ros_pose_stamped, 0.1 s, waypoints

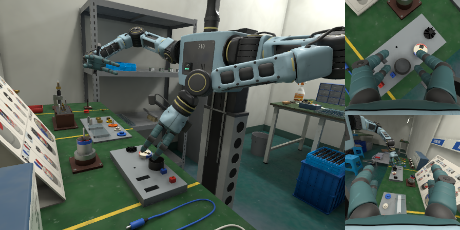R 448 -239 288, 2 100 -7, 98 -1 20, 112, tips 19 -66 131, 19 66 131, -19 66 131, -19 -66 131. L 426 209 86, 40 -34 -85, -65 -76 0, 54, tips 19 35 131, 19 -35 131, -19 -35 131, -19 35 131. Base. Camera 680 662 323, -55 -79 -26, -83 55 6
right_pose: {position: {x: 0.4485, y: -0.2388, z: 0.2879}, orientation: {x: -0.469, y: -0.561, z: -0.534, w: 0.424}}
right_gripper: {position: 0.1117}
right_thumb: {thumb_x: 0.0186, thumb_y: -0.0658, thumb_z: 0.1312}
right_index: {index_x: 0.0186, index_y: 0.0657, index_z: 0.1312}
right_middle: {middle_x: -0.0186, middle_y: 0.0657, middle_z: 0.1312}
right_ring: {ring_x: -0.0186, ring_y: -0.0657, ring_z: 0.1312}
left_pose: {position: {x: 0.4264, y: 0.2088, z: 0.0857}, orientation: {x: 0.901, y: -0.336, z: 0.257, w: 0.094}}
left_gripper: {position: 0.0535}
left_thumb: {thumb_x: 0.0186, thumb_y: 0.0351, thumb_z: 0.1309}
left_index: {index_x: 0.0186, index_y: -0.0346, index_z: 0.1309}
left_middle: {middle_x: -0.0186, middle_y: -0.0348, middle_z: 0.1309}
left_ring: {ring_x: -0.0186, ring_y: 0.0349, ring_z: 0.1309}
base: {forward: 0.0000, left: 0.0000, turn_left: 0.000}

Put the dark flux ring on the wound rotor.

right_pose: {position: {x: 0.4483, y: -0.2388, z: 0.2880}, orientation: {x: -0.469, y: -0.562, z: -0.534, w: 0.424}}
left_pose: {position: {x: 0.4272, y: 0.2076, z: 0.0732}, orientation: {x: 0.903, y: -0.331, z: 0.258, w: 0.093}}
left_gripper: {position: 0.0537}
left_thumb: {thumb_x: 0.0186, thumb_y: 0.0353, thumb_z: 0.1310}
left_index: {index_x: 0.0186, index_y: -0.0349, index_z: 0.1308}
left_middle: {middle_x: -0.0186, middle_y: -0.0351, middle_z: 0.1309}
left_ring: {ring_x: -0.0186, ring_y: 0.0352, ring_z: 0.1309}
base: {forward: 0.0001, left: 0.0000, turn_left: 0.000}
